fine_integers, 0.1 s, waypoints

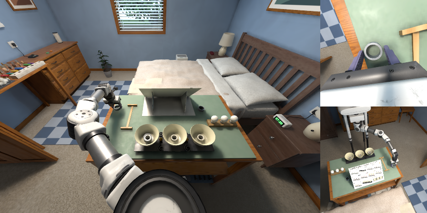R 871 354 37, 23 -1 -97, -3 -100 0, 59. Base. Head 0 45. Camera 252 0 657, 71 0 -71, 0 -100 0
87083,35385,3746,31128,-452,3599,5864,0,0,0,-13,7836

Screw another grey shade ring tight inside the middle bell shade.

87160,35424,3500,31135,-441,3618,5864,-7,5,3,-62,7818
